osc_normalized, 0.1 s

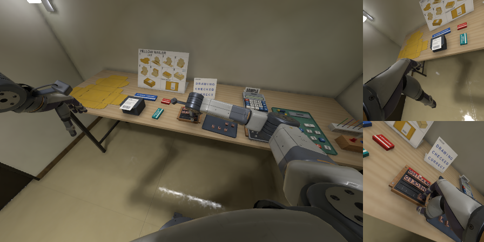R 610 -227 55, 0 0 -100, 85 -52 0, 14, tips 15 27 125, 15 67 126, 7 44 72, -10 41 65, -21 39 58. L 517 260 257, 0 0 -100, -100 0 0, 96, tips 15 12 123, 21 -106 124, 4 -106 125, -13 -107 122, -28 -104 102. Base. Camera 127 -21 573, 66 -18 -73, -26 -96 0

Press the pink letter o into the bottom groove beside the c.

[-0.002, -0.002, -0.030, 0.000, 0.000, 0.000, 0.72, 0.000, 0.000, 0.000, 0.000, 0.000, 0.000, 0.000, -0.001, 0.008, 0.000, -0.007, 0.003, 0.000, 0.000, 0.000, 0.000, 0.000, 0.000, 0.000, 0.000, 0.000, -1.00, 0.000, 0.000, 0.000, 0.000, 0.000, 0.000, 0.000, 0.000, 0.000, 0.000, 0.000, 0.000, 0.000, 0.000, 0.000, 0.000, 0.000, 0.000]
